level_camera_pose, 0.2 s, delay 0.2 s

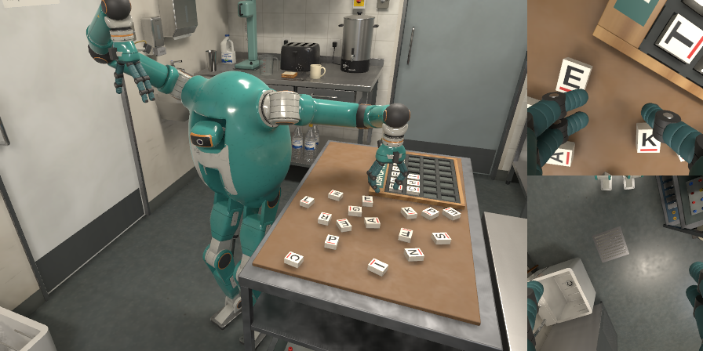R -393 292 1091, 0 100 0, 78 0 -62, 126, tips 0 -75 146, 12 74 147, -12 74 147. L 377 596 1038, 0 100 0, 99 0 11, 47, tips 0 33 146, 12 -32 147, -12 -32 147. Base. Camera 679, -1 47 88, 100 2 0
R402573523500600500578500438126t500500500i500500500m500500500 L594649509500600500599500511047t500500500i500500500m500500500 B500500500

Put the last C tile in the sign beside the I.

L572649489499600499584500446047
